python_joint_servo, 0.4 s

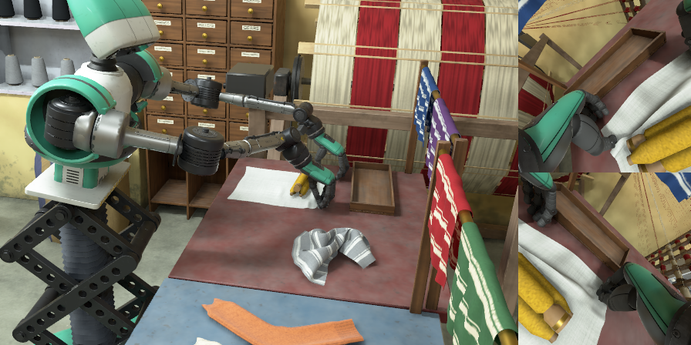R joints 86 -5 -92 55 44 -63 69, 633 119 814, 2 1 -100, 100 4 2, 0, tips 14 46 124, 22 50 126, 4 47 125, -12 47 122, -28 49 109. L joints 70 50 -63 70 67 -51 7, 667 326 814, 0 0 -100, -98 20 0, 41, tips 15 -16 124, 21 -70 125, 4 -73 125, -13 -73 122, -27 -75 110. Torso joints 211. Base. Camera 562 -1357 1513, -7 92 -39, 100 9 3
right.servo_j([1.508, -0.080, -1.608, 0.952, 0.772, -1.106, 1.203])
right.gripper.move(0.000)
right.move_thumb(0.014, 0.046, 0.124)
right.move_index(0.022, 0.050, 0.126)
right.move_middle(0.004, 0.047, 0.125)
right.move_ring(-0.012, 0.047, 0.122)
right.move_little(-0.028, 0.049, 0.109)
left.servo_j([1.218, 0.866, -1.092, 1.226, 1.167, -0.882, 0.116])
left.gripper.move(0.041)
left.move_thumb(0.015, -0.016, 0.124)
left.move_index(0.021, -0.070, 0.125)
left.move_middle(0.004, -0.073, 0.125)
left.move_ring(-0.013, -0.073, 0.122)
left.move_little(-0.027, -0.075, 0.110)
torso.move(0.211)
base.move(0.000, 0.000, 0.000)

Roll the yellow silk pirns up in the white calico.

right.servo_j([1.506, -0.084, -1.608, 0.944, 0.773, -1.103, 1.200])
right.move_thumb(0.018, 0.065, 0.115)
right.move_index(0.020, 0.037, 0.120)
right.move_middle(0.005, 0.042, 0.122)
right.move_ring(-0.012, 0.048, 0.121)
left.servo_j([1.203, 0.874, -1.089, 1.238, 1.155, -0.845, 0.124])
left.gripper.move(0.044)
left.move_thumb(0.015, -0.018, 0.125)
left.move_index(0.021, -0.078, 0.126)
left.move_middle(0.004, -0.075, 0.125)
left.move_ring(-0.013, -0.076, 0.122)
left.move_little(-0.027, -0.077, 0.110)
